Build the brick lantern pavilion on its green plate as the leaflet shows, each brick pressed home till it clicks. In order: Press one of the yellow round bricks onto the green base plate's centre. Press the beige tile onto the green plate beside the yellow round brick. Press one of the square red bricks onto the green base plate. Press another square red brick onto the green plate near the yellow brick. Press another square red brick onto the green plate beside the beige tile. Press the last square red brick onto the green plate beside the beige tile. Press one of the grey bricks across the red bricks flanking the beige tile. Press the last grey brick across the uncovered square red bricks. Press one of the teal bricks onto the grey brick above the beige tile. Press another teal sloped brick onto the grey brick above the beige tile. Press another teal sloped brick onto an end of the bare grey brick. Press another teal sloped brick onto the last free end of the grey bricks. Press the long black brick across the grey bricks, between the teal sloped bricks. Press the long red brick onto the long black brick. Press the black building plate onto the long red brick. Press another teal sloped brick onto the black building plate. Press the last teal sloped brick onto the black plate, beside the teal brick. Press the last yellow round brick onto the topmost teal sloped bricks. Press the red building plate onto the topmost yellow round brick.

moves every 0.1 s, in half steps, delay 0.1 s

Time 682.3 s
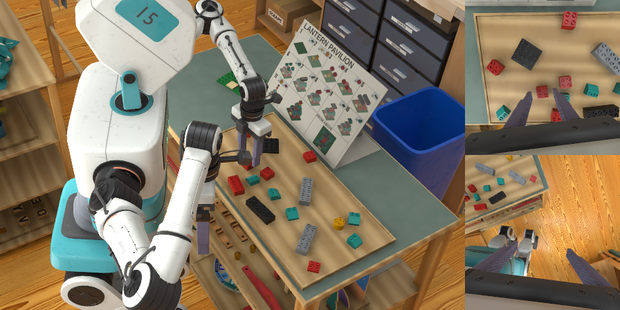C544 R494774470500600500502500400128e474738405 L524841590500600500562500421054e492758656

L500518500
L500512500500500500493
L500506500
hold
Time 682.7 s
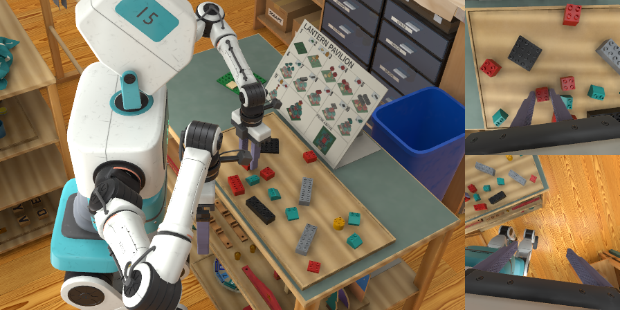C544 R494774470500600500502500400128e474738405 L524845590500600500561500421038e492760655

L500500500500500500461
hold
hold
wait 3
L500488500
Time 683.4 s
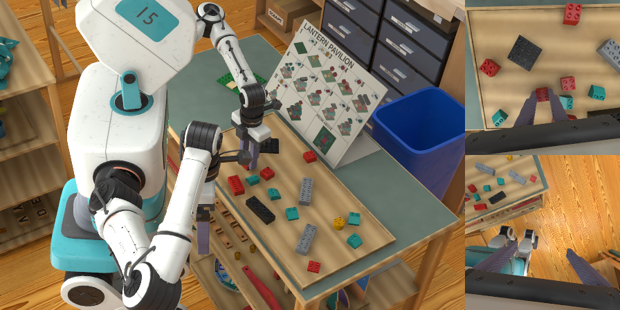C544 R494774470500600500502500400128e474738405 L524846590500600500561500421030e492760655

L500472504
L499452519
L499438539500498500500
L498450570e439482539
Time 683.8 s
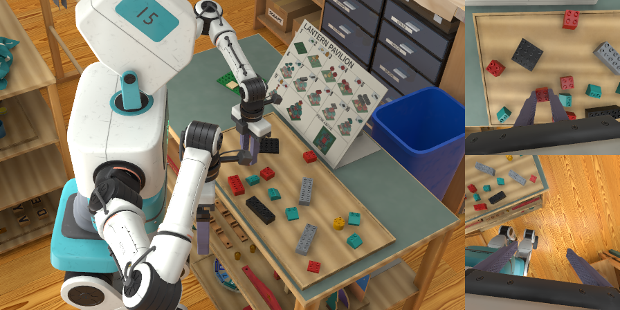C544 R494774470500600500502500400128e474738405 L524840591500600500561500421030e490757657

L497472596501496502500e423490543
L497486608
L495492609500496500500
L497496608502496499500
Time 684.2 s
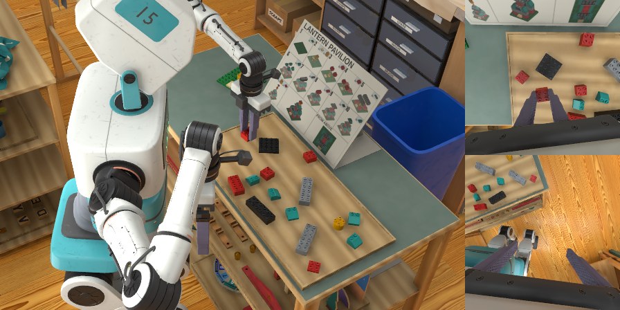C544 R494774470500600500502500400128e474738405 L524832611500600499563500423030e473756666

L497500608503496501500
L497500608503496501500
L497500608502496499500
L497500608502496499500
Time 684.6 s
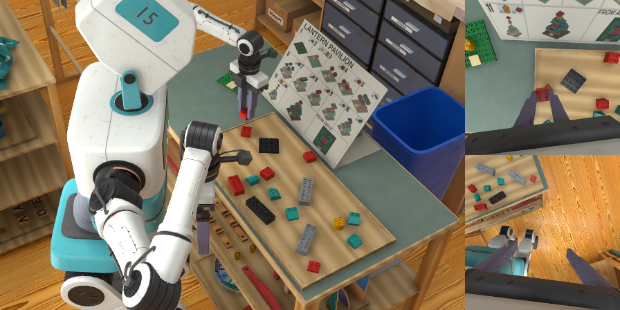C544 R494774470500600500502500400128e474738405 L523831634500600499566500425030e457759671

L498500609503496501500
L498500609503496501500
L497500608502496499500
L497500608502496499500
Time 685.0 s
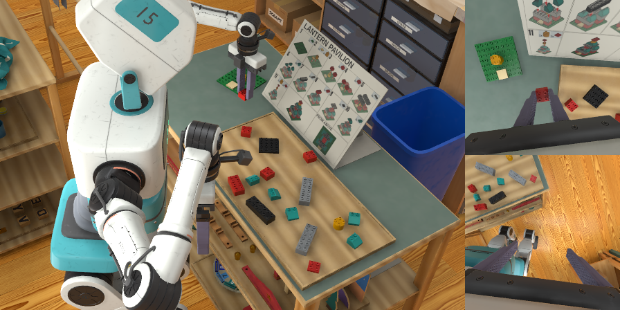C544 R494774470500600500502500400128e474738405 L522831659500600500568500427030e448760672

L497502608
L497502608503496501500
L497504608
L498506607502496499500
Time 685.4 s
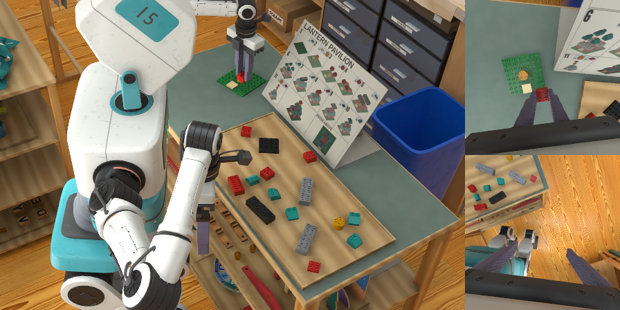C544 R494774470500600500502500400128e474738405 L521831683500600499570500428030e447760672

L499510604502496499500
L499518588e536494495
L502524568503498501500e535494496
L501524538e524498498
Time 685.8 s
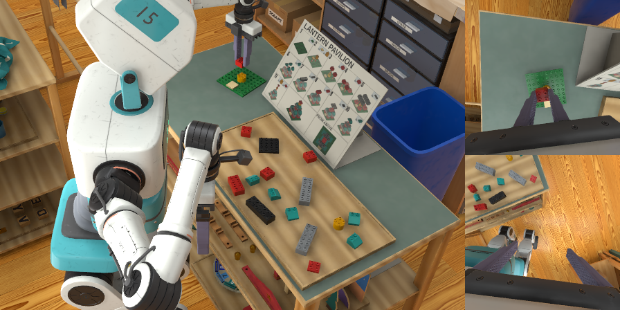C544 R494774470500600500502500400128e473737405 L520834705500600499571499430030e453760671

L501524513e509502500
L504518502502500499500e500502500
L503512498e500502500
L502508499e500502500
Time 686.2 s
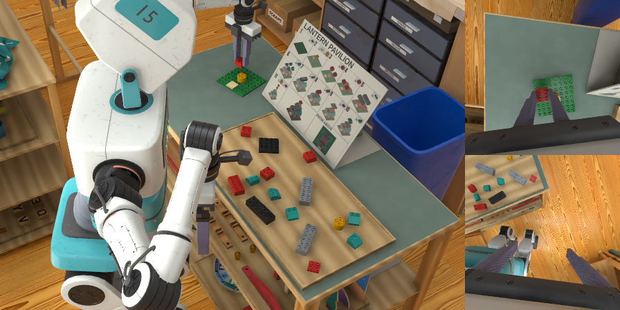C544 R494774470500600500502500400128e473737405 L520839710500600500572500431030e457760671

Le500500500
L500502500
hold
hold
hold
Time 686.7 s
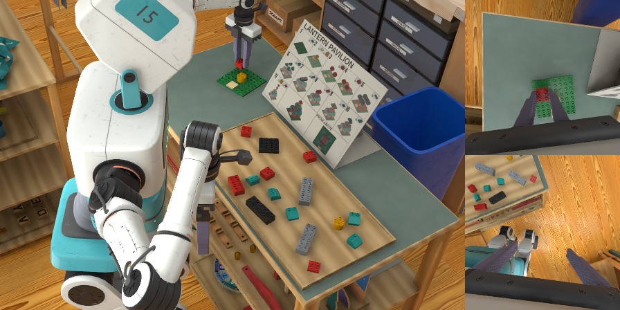C544 R494774470500600500502500400128e473737405 L521840710500600500572500431030e457760671

L500516500
L500530500
L502528499
L500518500
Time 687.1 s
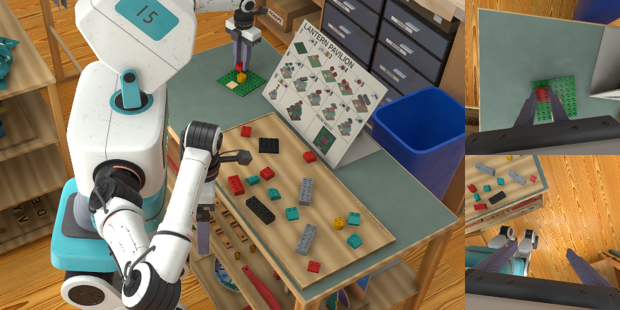C544 R494774470500600500502500400128e473737405 L520844710500600500572500431030e458761671

L500512500
L500512500
hold
hold
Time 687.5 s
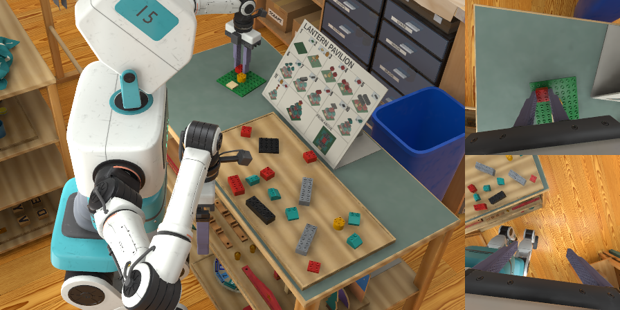C544 R494774470500600500502500400128e473737405 L521846710500600500572500431030e459761671

hold
L502504499
L503502501
hold
L501502502
L500502500
L499502498
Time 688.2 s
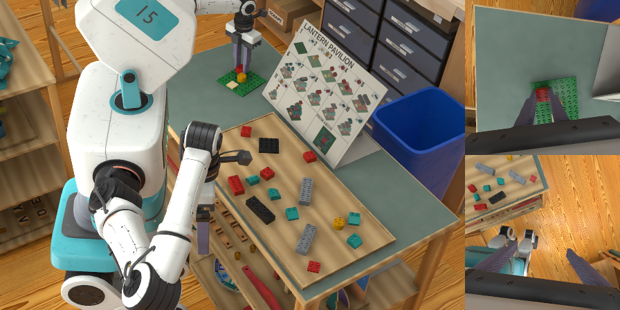C544 R494774470500600500502500400128e473737405 L521846710500600500572500431030e459761671

L499504498
hold
L500506500
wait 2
L500514500
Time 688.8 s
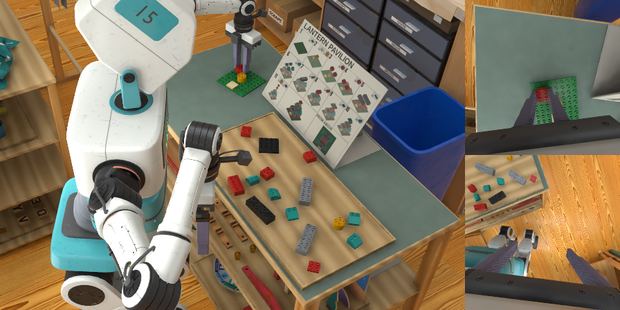C544 R494774470500600500502500400128e473737405 L521846710500600500572500431030e459761671

L500520500
L500520500
L500518500
L500512500
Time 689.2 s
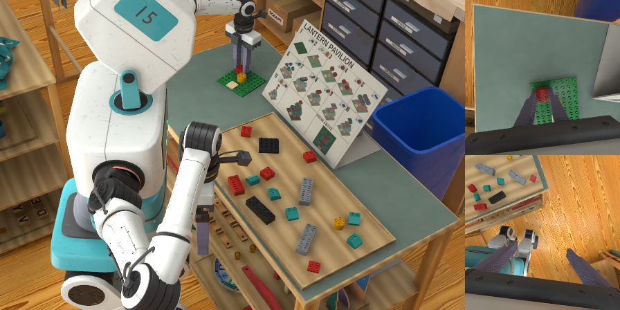C544 R494774470500600500502500400128e473737405 L521847710500600500572500431030e459762670

L500504500
L500502500
hold
hold
L500502500500500500510
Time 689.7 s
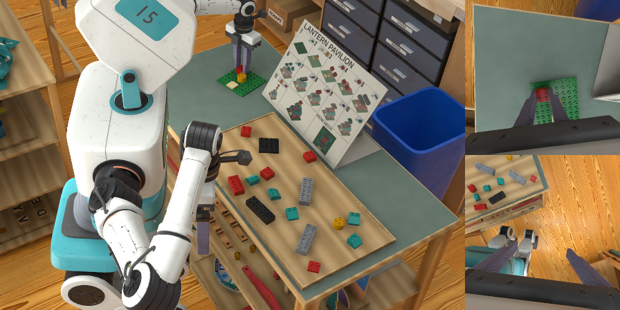C544 R494774470500600500502500400128e473737405 L521847710500600500572500431030e459762671

L500502500500500500509
hold
hold
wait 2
L500494500
